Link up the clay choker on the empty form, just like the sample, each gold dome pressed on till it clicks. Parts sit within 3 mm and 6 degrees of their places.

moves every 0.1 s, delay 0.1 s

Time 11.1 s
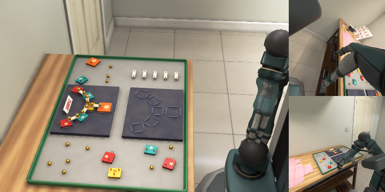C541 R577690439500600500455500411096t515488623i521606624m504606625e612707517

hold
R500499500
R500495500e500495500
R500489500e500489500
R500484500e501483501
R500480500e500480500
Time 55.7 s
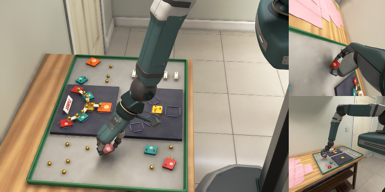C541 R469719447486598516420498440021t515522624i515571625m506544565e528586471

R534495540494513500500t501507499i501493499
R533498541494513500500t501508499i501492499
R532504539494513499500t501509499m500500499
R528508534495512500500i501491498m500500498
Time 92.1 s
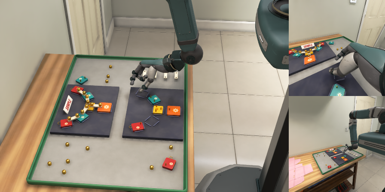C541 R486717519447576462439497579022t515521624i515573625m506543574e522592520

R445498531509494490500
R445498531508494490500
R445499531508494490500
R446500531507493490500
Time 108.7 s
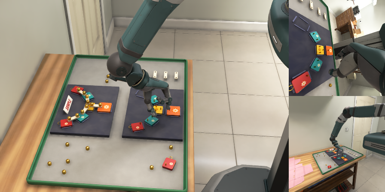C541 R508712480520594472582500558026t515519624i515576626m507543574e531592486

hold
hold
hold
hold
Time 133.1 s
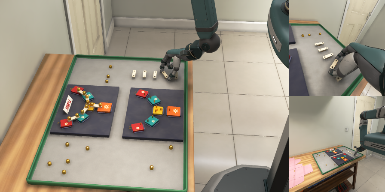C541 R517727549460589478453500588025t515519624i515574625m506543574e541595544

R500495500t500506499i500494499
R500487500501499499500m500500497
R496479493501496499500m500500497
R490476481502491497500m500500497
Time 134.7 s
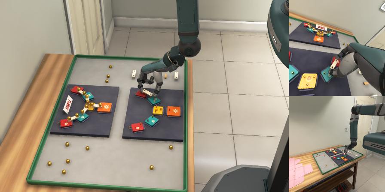C541 R498720513483595474416500553024t515519624i515573625m506544567e533583515

hold
hold
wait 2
R500500500499501500500
R500502499
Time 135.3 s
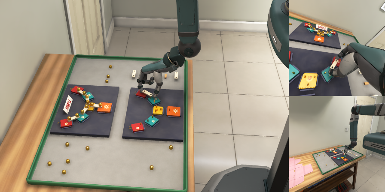C541 R498720513483595473415500553024t515519624i515573625m506544567e533583515

R500503499499501500500
R500504500
R500504500
R500504500
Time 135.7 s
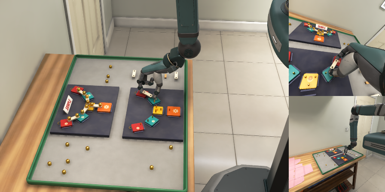C541 R498721513483595472416500554024t515519624i515573625m506544567e532584515

hold
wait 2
Rt500503500i501497500
Rt500501500i500501500
Rt500498500i500502500
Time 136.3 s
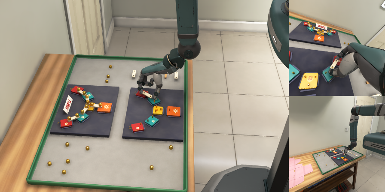C541 R498722513483595472416500555024t515519624i515573625m506544567e532585515

Rt500497500i500502500
hold
Ri500501500
R501499500
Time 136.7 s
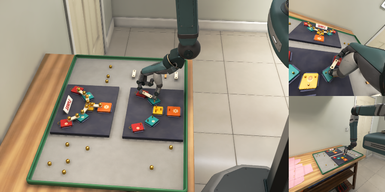C541 R498722513483595472416500555027t515517624i515575625m506544567e532585515

R501495500t500498500i500502500
R502490499t500499500m500500501
R504487498m500500504
R504489497t500501500m500500505
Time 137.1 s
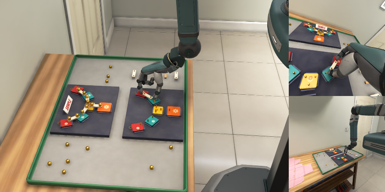C541 R499720513483595472416501555029t515516624i515576625m506544567e533583515

Rm500500505
hold
Rm500500502
hold
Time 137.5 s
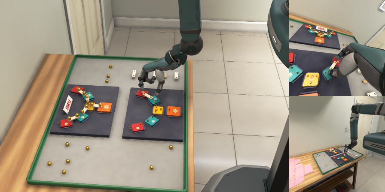C541 R500717512483594472416501554028t515517624i515576625m506543573e533581514

R505498505503498500500t500512500i500488500m500500501
R513496515509494499500
R521495527515490497500t500511500i500488500
R528497536519487495500t500506499i501494499
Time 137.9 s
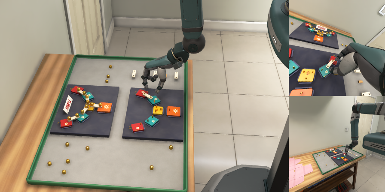C541 R503717516485597479413497549014t515526624i515567625m506543574e534580516

R532499541520486494500t502522493i504477492m500500498
R534500542521486493500t500505498i501493498m499500500
R534501543521487492500t502518494i503482493m500500498
R534503543520487491500t499492503i498509503m500500501
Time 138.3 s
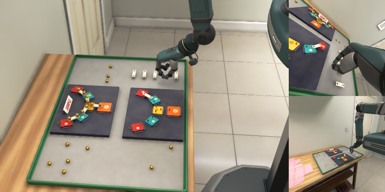C541 R516716533495600505405494530000t516539621i517552622m506543573e538578527

R530508538518488491500t500505499i500497499m500500499
R523514529515489493500t499491503i497511504m500500502
R514514518511492495500
R507508509
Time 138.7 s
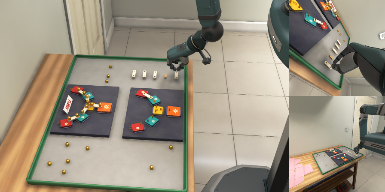C541 R527720547503596528401499513000t515537623i516557624m506543574e541581539

hold
hold
R500499500i500501500
hold
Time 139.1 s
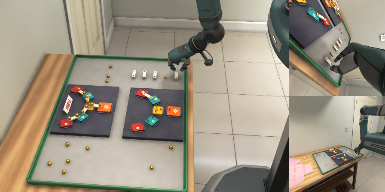C541 R528721549503595531401500512007t515531624i515562626m506543575e542583541

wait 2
R496506496500498499500
R492513494500497499500
R493516495
R497514497
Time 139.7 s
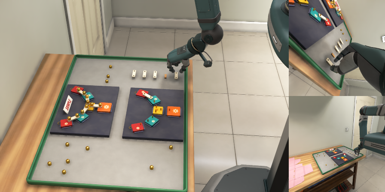C541 R526724547503595531400501509007t515531624i515562626m506543575e540587539

R499508499
hold
hold
R500500500500500500500
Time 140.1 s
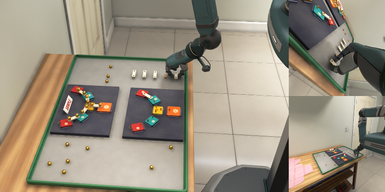C541 R526727547503595531400500509007t515531624i515562626m506543575e539589539

Ri500501500
Rt500505500i500494500
hold
Rt500505500i501494500
Rt500501500i501493499
Rt501502499i501496498m500500499
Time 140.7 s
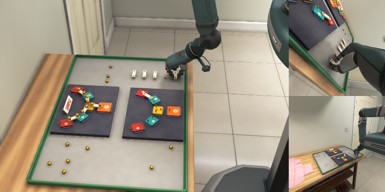C541 R526727547503595531400500509002t515534625i516559626m506543575e539589539

Rt500502499m500500498
R500501499504496500500i500498499
R501501498511488500500m500500498
R501501497516483500500
